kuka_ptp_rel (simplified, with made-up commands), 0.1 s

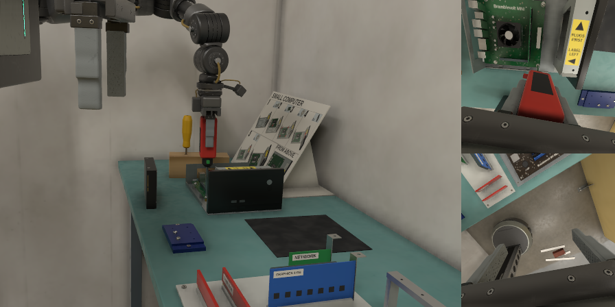R joints -24 132 17 115 -61 28 137, 423 -469 361, 0 0 -100, 0 -100 0, 110. L joints 100 32 -117 100 -68 4 -16, 528 256 171, 1 0 -100, 12 -99 0, 42. Torso joints 833. Base. Camera 539 -981 411, 4 98 -21, 100 -3 4

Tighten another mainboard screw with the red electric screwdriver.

L: GRIP(31.8)
